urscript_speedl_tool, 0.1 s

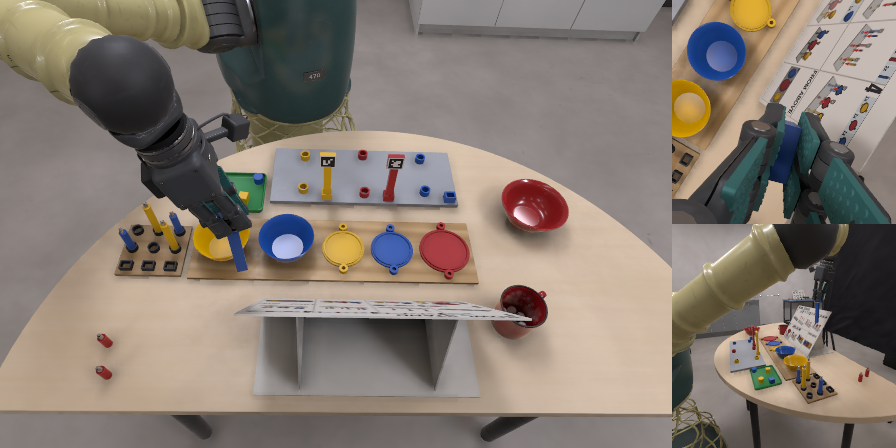R -130 477 350, 24 97 7, 28 0 -96, 11. Camera 827, 3 81 58, 100 -4 0

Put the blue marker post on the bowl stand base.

speedl(in_tool([0.172, -0.157, -0.051, -0.02, 0.03, 0.08]), a=5)
rq_move(255)
